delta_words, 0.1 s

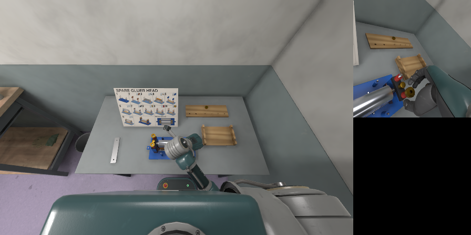R 77 633 198, 0 100 0, 82 0 57, 34, tips 15 21 124, 24 71 125, 6 71 125, -10 40 61, -22 40 55. Base. Head 0 60. Camera 796, 0 86 51, 100 0 0

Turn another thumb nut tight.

R away 1 ccw 8 open 1t500500500i500500500m500501500r500499503l501499502 B500500500
